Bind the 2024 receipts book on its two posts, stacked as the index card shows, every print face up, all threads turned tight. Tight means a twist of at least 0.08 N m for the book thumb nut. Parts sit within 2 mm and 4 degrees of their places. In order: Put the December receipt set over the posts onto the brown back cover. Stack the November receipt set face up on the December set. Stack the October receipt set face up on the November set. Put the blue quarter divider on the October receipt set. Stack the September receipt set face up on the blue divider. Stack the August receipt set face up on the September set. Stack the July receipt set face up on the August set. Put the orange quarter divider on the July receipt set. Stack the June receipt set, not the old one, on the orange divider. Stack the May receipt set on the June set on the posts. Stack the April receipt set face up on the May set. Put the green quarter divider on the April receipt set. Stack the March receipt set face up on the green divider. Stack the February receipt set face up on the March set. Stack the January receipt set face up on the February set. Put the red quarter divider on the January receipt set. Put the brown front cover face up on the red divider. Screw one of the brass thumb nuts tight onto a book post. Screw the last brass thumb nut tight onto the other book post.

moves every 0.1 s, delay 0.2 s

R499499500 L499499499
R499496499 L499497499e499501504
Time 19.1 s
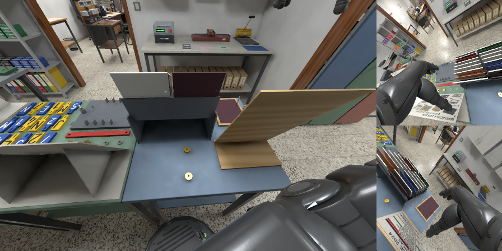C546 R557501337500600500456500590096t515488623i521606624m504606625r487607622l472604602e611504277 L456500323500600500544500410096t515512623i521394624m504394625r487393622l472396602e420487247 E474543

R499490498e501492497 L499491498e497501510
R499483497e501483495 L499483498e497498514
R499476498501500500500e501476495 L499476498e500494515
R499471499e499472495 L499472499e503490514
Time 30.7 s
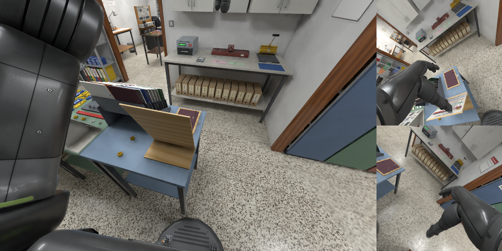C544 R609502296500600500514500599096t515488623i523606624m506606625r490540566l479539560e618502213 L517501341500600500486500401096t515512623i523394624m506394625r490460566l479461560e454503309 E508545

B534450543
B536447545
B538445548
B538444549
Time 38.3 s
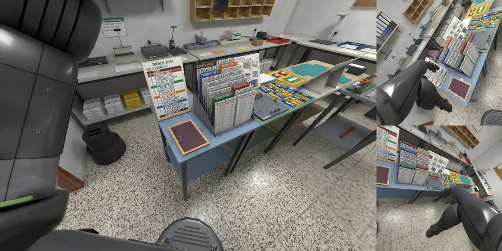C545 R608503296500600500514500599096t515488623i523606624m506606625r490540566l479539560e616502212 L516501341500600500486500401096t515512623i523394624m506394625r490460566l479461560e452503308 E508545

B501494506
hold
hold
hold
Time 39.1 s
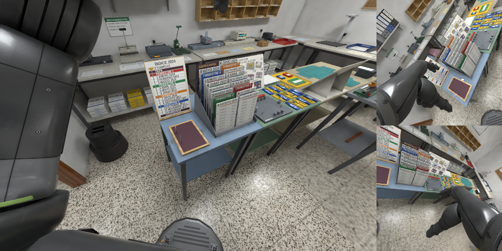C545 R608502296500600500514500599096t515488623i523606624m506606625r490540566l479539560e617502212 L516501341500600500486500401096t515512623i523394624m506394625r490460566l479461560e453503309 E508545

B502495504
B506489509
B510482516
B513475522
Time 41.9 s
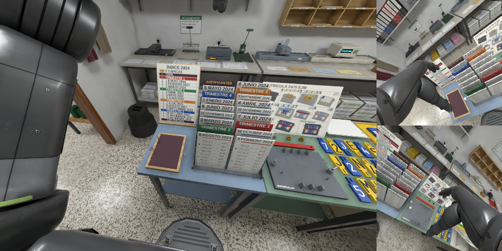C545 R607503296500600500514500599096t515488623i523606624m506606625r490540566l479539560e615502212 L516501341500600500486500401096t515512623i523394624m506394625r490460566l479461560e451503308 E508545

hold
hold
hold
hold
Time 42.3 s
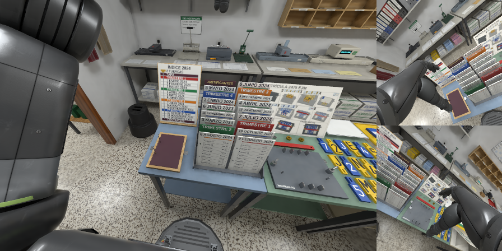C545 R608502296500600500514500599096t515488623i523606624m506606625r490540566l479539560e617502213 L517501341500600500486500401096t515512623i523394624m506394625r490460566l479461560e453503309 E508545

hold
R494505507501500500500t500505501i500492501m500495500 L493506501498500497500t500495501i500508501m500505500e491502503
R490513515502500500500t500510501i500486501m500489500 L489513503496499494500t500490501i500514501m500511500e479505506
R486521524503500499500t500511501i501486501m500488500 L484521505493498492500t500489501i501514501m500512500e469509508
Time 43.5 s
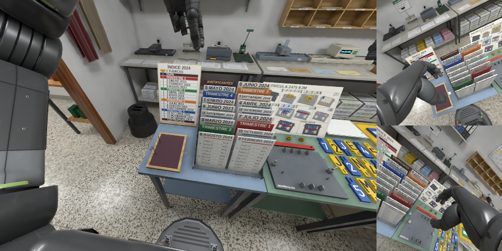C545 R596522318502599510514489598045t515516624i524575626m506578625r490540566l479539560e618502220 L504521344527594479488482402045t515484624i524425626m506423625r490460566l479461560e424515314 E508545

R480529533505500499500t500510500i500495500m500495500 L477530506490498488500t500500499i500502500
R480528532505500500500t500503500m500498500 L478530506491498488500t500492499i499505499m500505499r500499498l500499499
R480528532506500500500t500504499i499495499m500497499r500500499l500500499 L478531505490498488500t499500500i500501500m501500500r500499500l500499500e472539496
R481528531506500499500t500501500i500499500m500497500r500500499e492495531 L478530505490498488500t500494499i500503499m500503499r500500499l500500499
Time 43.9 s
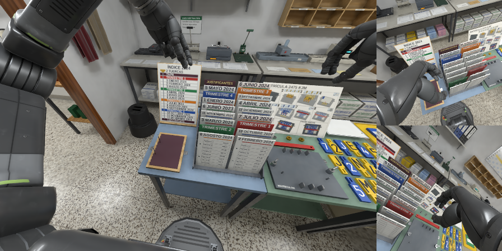C545 R589534331503598517514483597022t515527624i524564626m506564626r490540566l479539560e616499227 L496533346543584468487470405036t515480624i524429626m506429625r490460566l479461560e410529314 E508545

R481528531506500499500t500503499i500498499m500498499e499505537 L478530505490498488500t500501500i500498500m500498500r500500501l500500501
R481528532505500499500t501510497i499496498m500496498r500500498l500500498e502511540 L478530505491498488500i500498500
R482528532505501500500t500501500i500501500m500499500r500500501l500500501e501514541 L479531505490498488500t500502501
R484529528505501500500t500505499i500499500m500497500r500501500l500500499e500516538 L479531505490498488500l501500500
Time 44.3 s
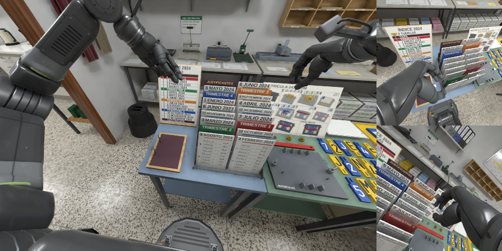C545 R582546345504597524514476596016t515530624i524560625m506561625r490540565l479539559e614497240 L488545348557571458484460410028t515475623i524432625m506431625r490460566l478461559e399544311 E508545

R485531524505500500500t501509498i500496499m500495499r500501498l500500498e502519535 L479531504490498488500
R489531517504500499500t499498501i500502500m500502500r500500501l500500501e502518528 L479530503491498488500
R494531510503500500500m500504501 L480530503491498488500
R497531504r500500502l500500502 L481529503491498489500
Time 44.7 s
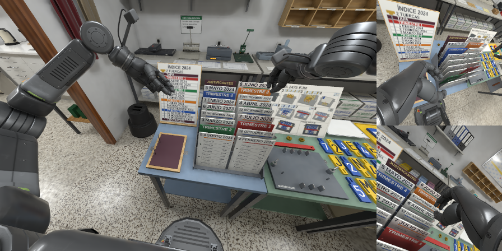C545 R575558357505595530514470594005t516538622i523557624m506558624r490541565l478539558e614503256 L480558350569553451479451416033t515477624i524430625m506429625r490460566l479461560e389555304 E508545

R499529501t500497501 L483526503492498490500
R501526500 L487520503493498492500
R501522499 L491515502495499494500
R501513499 L496508500
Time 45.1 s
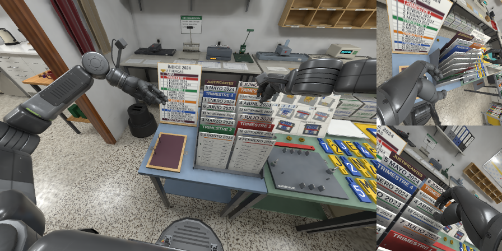C545 R573571360505595532514468594014t515533624i523561625m506561625r490540566l478539560e614508263 L473569352578536448473445421033t515477624i524430625m506429625r490460566l479461560e384564297 E508545

L499502499499500499500
R501499498
hold
hold
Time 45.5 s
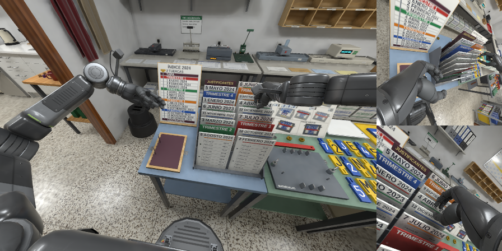C545 R573577361505595532515468594014t515532624i523561625m506561625r490540566l478539560e615511265 L470573353580529447470443424033t515477624i524430625m506429625r490460566l479461560e382567295 E508545

hold
hold
R501498499 L501498498
hold
hold
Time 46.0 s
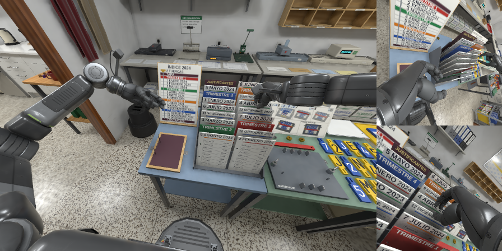C545 R573577361505595532515468593014t515532624i523561625m506561625r490540566l478539560e615511265 L470573353580528447470442424033t515477624i524430625m506429625r490460566l479461560e382567295 E508545

R500499498
hold
hold
R501506499
R501513498
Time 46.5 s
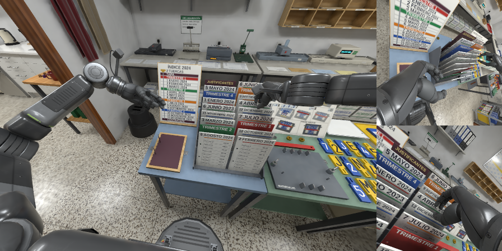C545 R573576360505595532515468593014t515532624i523561625m506561625r490540566l478539560e615511265 L471572352580529447470442424033t515477624i524430625m506429625r490460566l479461560e382566295 E508545

R501516497
R500512497
R500510497501500500500
R500508496
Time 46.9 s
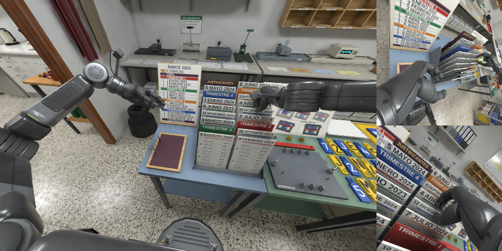C545 R573581360505595532515468594014t515532624i523561625m506561625r490540566l478539560e616513266 L471572352580529447470442424033t515477624i524430625m506429625r490460566l479461560e382566295 E508545

R500505497
hold
hold
R500499499
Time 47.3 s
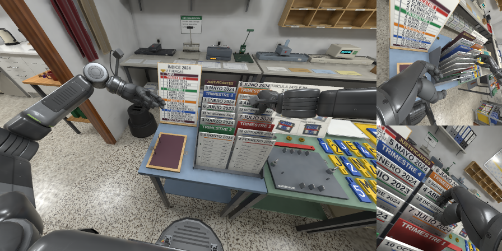C545 R573584359505594533514467593014t515532624i523561625m506561625r490540566l478539560e616515267 L471572352580529447470442424033t515477624i524430625m506429625r490460566l479461560e382566295 E508545

hold
R500499498496500500500t500506500i500497500m500496500
R501499498488500501500e493491502
R501498498483500502500t500505500i500497500m500495500e492491504
R500498498481500503500t500505500i500496500m500495500e491493506
R499498498482500503500t500505500m500495500
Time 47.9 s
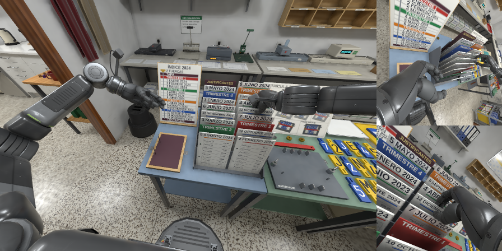C545 R573585359505596526515474595008t515537625i523559625m506559625r490540566l478539560e615513267 L471572352580529447470442424033t515477624i524430625m506429625r490460566l479461560e382566295 E508545

R500499498484500503500t500500499i500496501m501500500
R500498498485500503500t500501499i500499500m500498499
R500498499486500502500t501511497i499497499m500495498r500500499l501500499
R500490500490500501500t502519494i499494497m499491496r500500497l501500497
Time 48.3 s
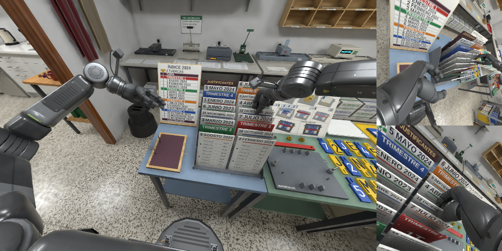C545 R573584358501600501515499599002t515539625i524556626m506556626r490540566l478539560e611511270 L471572352580528447470442424033t515477624i524430625m506429625r490460566l479461560e382566295 E508545

R500478499t503524491i498491496m499489495
R500463498501500500500m499489494r500500497l501500497
R500452498504500500500t502521491i498489496m499488494r500500497l501500498e504493488
R500448497505500499500r500500497l501500498e507497488
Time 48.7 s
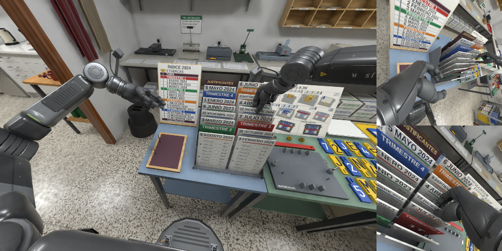C545 R573581357498599487515513598000t515542624i524556625m506555626r490540564l479539557e609510272 L471572352580528447470442424033t515477624i524430625m506429625r490460566l479461560e382566295 E508545

R501448496506500499500r500500497l500500498
R500449495507500499500
R500449494508500499500r500501497l500500498
R499449492508500499500
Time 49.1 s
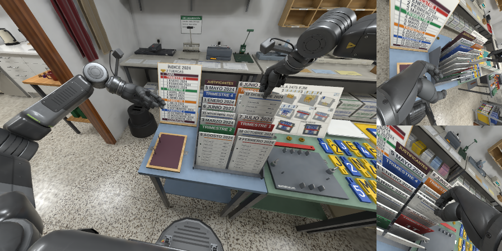C545 R572561357499600494515506599000t515542624i524556625m507555626r490540560l479539555e610507268 L471572352580529447470442424033t515477624i524430625m506429625r490460566l479461560e382566295 E508545

R499450491508500499500e499489485
R500453490506501500500r499501498l500501499e499491487
R502459488502502502500e499492490
R501471487497503506500
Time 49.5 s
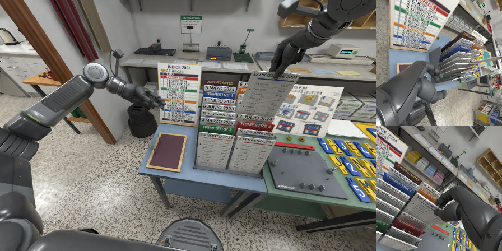C545 R572541355501600505515495599000t515542624i524556625m507555626r491541558l479539553e610501260 L471572352580528447470442424033t515477624i524430625m506429625r490460566l479461560e382566295 E508545

R497486487491505509500r500501499l500501499
R485503490487506511500
R468514495486505511500
R455521498487505510500e485505527
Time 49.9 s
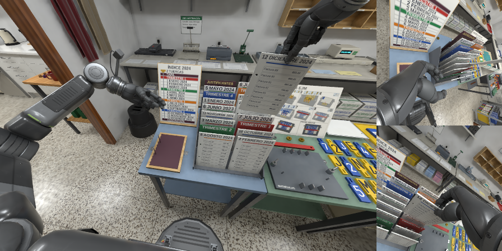C545 R572530351496600504518497598000t515542624i524556625m507555626r490542557l478540552e609499258 L471573353580528447470442424033t515477624i524430625m506429625r490460566l479461560e382567295 E508545

R450523500488505509500e487513534
R456521500490504508500e494525538
R466515499492503507500e500536539
R480510498494502505500e504543536
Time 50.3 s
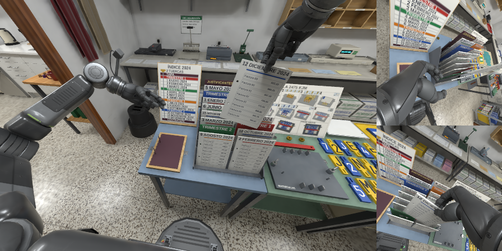C545 R558536348481597487525518595000t515542624i524556626m507555626r490542556l478541551e603500268 L471573352580529447470442424033t515477624i524430625m506429625r490460566l479461560e382567295 E508545

R493505498497501503500e503530522
Re502513508
hold
R500498498
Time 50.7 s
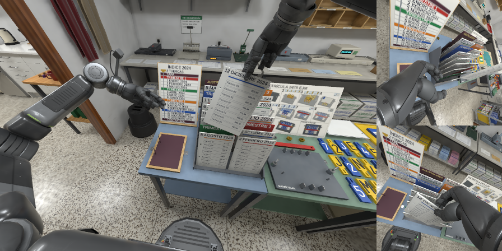C545 R545542348472593477527530592000t515542624i524556626m507555626r490542556l478541551e604514281 L471573352580529447470442424033t515477624i524430625m506429625r490460566l479461560e382566295 E508545

hold
hold
hold
R505497487500499500500e507493488
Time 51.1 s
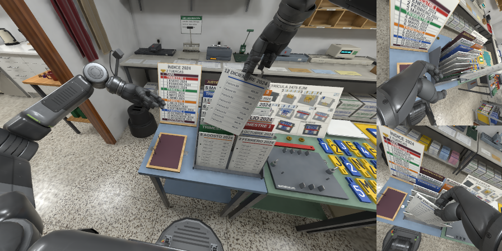C545 R545542348472593477526530592000t515542624i524556626m507555626r490542556l478541551e604515282 L471572352580529447470442424033t515477624i524430625m506429625r490460566l479461560e382566295 E508545

R509494474500497500500e513486476
R513491462501495501500e520487468
R515491458500494501500
R517492456500493500500
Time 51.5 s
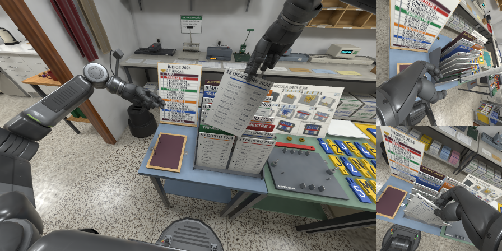C545 R547541344473593477525530592000t515542624i524556626m507555626r490542556l478541551e607512276 L471573352580528447470442424033t515477624i524430625m506429625r490460566l479461560e382566295 E508545

R518494456499492500500
R520495454499492500500
R521496453499491500500e525515469
R521496451500491500500e524518468
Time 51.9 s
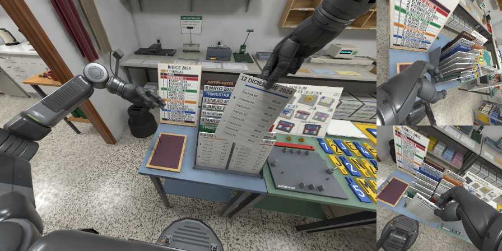C545 R553539327475593475516530594000t515542624i524556626m507555626r490542556l478541551e616512264 L471573352580528447470442424033t515477624i524430625m506429625r490460566l479461560e382567295 E508545

R522497450500490500500e522519467
R522497452500491500500e520519466
R520497455499491500500e516519471
R516498464499493500500i497489495m499489495r500501500l500501500
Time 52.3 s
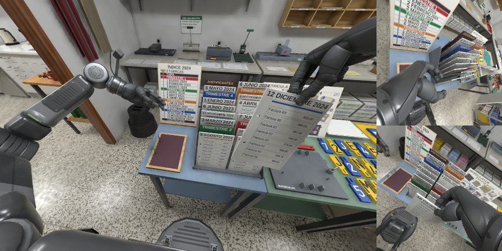C545 R561538308478594472504529596000t515542624i524556626m507555626r490542556l478541551e626518251 L471573352580528447470442424033t515477624i524430625m506429625r490460566l479461560e382567295 E508545

R512498473499495500500
R506498486499497500500
R502498495
hold
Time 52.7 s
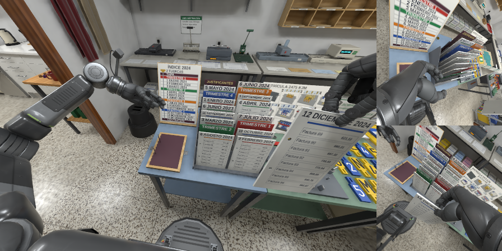C545 R568537293481594470495529596000t515542624i523555625m507555626r490543556l478542551e631525241 L471572353580529447470442424033t515477624i524430625m506429625r490460566l479461560e382566296 E508545

hold
hold
hold
hold
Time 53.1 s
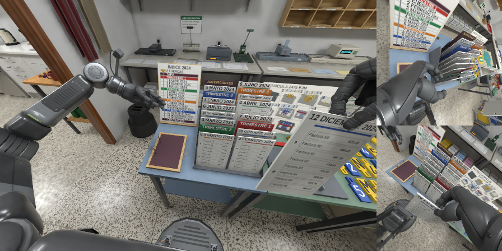C545 R569537291481593469494530595000t515541624i523555625m507555626r490543556l478542551e631526240 L471572352580529447470442424033t515477624i524430625m506429625r490460566l479461560e382566295 E508545

R501499499
R503500499500501500500
R507502498500502500500
R511503498500503500500e503503488
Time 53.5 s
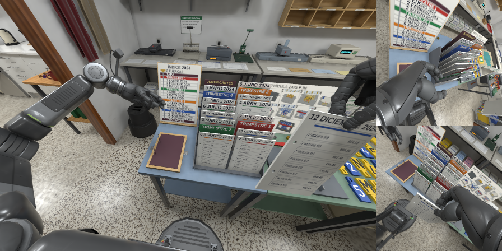C545 R569537291481593469494530595000t515541624i523555625m507555626r490543556l478542551e631526240 L471572353580529447470442424033t515477624i524430625m506429625r490460566l479461560e382566296 E508545

R514504497500503500500e505506484
R517506496501504500500e504507482
R520508494501505500500e505511480
R521510494500505500500e505512479
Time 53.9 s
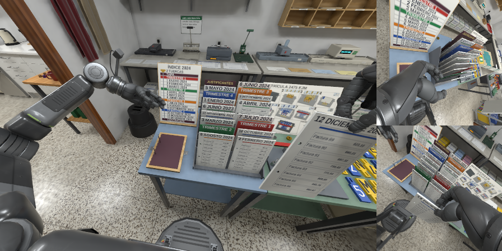C545 R573539291480593470497530595000t515541624i523555625m507555626r490543556l478542551e632527236 L471572353580529447470442424033t515477624i524430625m506429625r490460566l479461560e382566296 E508545

R522512493500505500500e504514481
R522514493500504500500e504517481
R521516493501503501500e504521481
R519519494501502501500e504524482
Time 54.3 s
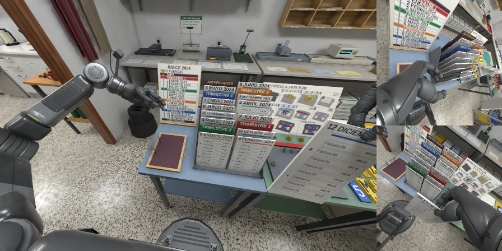C545 R581543289478593472504529596000t515541624i523555625m507554626r490543556l478542551e634532228 L471572353580529447470442424033t515477624i524430625m506429625r490460566l479461560e382567296 E508545

R516521494e503525487
R512522495e503527493
R507522498500498500500e503527497
R502524500500496500500e502527500 Le501500500
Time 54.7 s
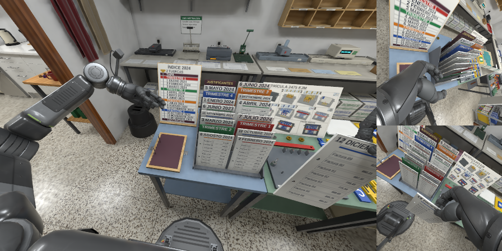C545 R589551287475593474507528596000t515541624i523555625m507554626r490543556l478542551e636542221 L471572353580529447470442424033t515477624i524430625m506429625r490460566l479461560e382567296 E508545

R498523502500494500500e501525504 Le500500500
R494521503501492500500e501525507
R490520504501491500500e500521511
R488518505500491500500e500518513
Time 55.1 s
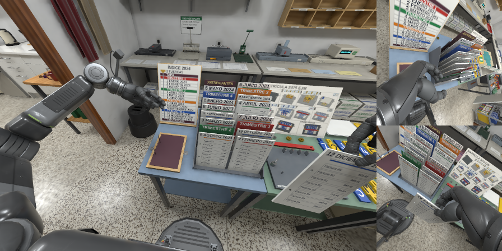C545 R591561286476593473502528596000t515541625i523555625m507554626r490543556l478542551e637553221 L471573353580529447470442424033t515477624i524430625m506429625r490460566l479461560e382567296 E508545

R487514506500492501500e499515516
R486512506500492501500e499516517
R486510505501491500500e498515518
R486508505501491500500e498513518
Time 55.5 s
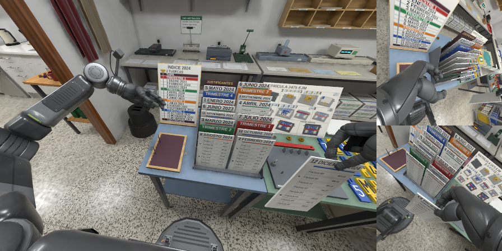C545 R586568288479593471490527596000t515541625i523555625m507554626r490543556l478542551e637561226 L471572353580529447470442424033t515477624i524430625m506429625r490460566l479461560e382567296 E508545

R487507504500492501500
R488506503500494501500
R491503502500495500500
R494501501
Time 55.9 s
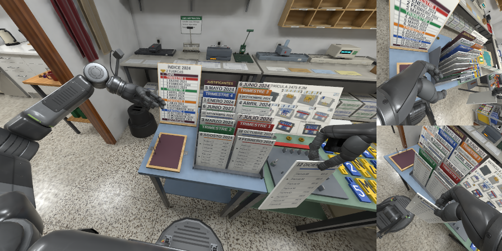C545 R581572290483594469478527594000t515541625i523555625m507554626r490543556l478542551e636566233 L471572353580529447470442424033t515477624i524430625m506429625r490460566l479461560e382567296 E508545

R497500501500498500500
hold
Rt501520491
R500499499
